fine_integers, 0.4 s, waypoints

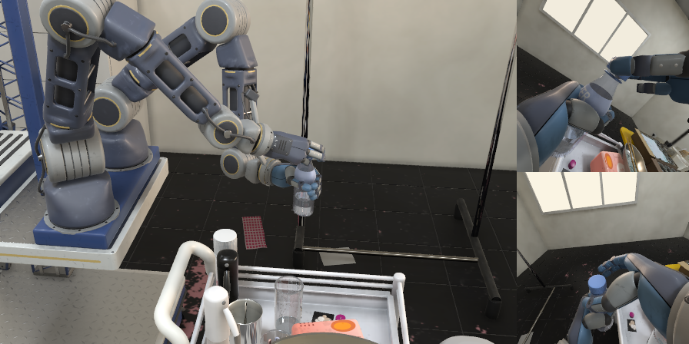R 684 -74 365, 31 76 -58, 93 -37 1, 53, tips 12 7 104, 20 72 105, 5 72 105, -8 33 55. L 702 -106 294, 39 -92 -1, -92 -39 -3, 0, tips 15 -33 99, 16 -42 100, 4 -35 102, -10 -40 99. Camera 714 -1183 913, -10 87 -48, 99 12 0
68414,-7382,36481,-19950,-13526,-10388,5256,1193,668,10411,2004,7187,10518,499,7180,10488,-829,3349,5523,70221,-10623,29436,14987,-10261,15130,0,1483,-3289,9948,1618,-4222,9960,391,-3479,10158,-964,-4025,9908

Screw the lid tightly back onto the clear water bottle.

68641,-7521,36345,-19949,-13526,-10389,2821,1343,2018,10311,1954,6404,10518,499,6458,10438,-832,3370,5508,70221,-10605,29450,14995,-10266,15123,0,2080,-7080,7252,1682,-2858,9308,499,-2539,9560,-940,-3832,9839
